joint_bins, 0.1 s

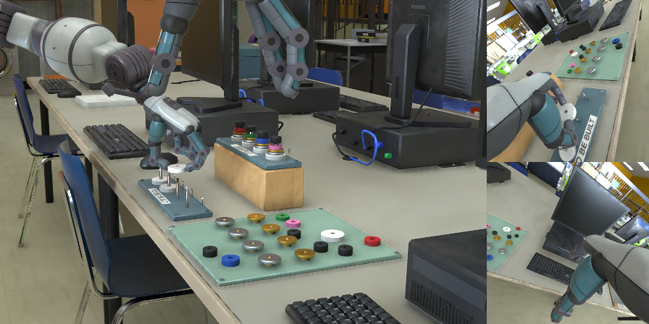R joints 83 90 -39 129 75 -72 41, 585 -420 342, 0 0 -100, 100 0 0, 119, tips 21 -14 152, 30 130 154, 6 130 155. L joints 76 75 -67 124 54 -44 25, 608 278 65, 3 -1 -100, -85 52 -3, 23, tips 24 -28 133, 25 -87 135, 9 -55 79. Torso joints 406. Base. Camera 459 -1159 428, 19 95 -23, 98 -20 1

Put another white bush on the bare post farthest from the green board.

128 128 128 128 128 128 128 255 128 128 128 128 128 128 128 128 128 127 128 128 127 126 129 129 16 128 128 128 128 128 128 128 128 128 128 128 128 128
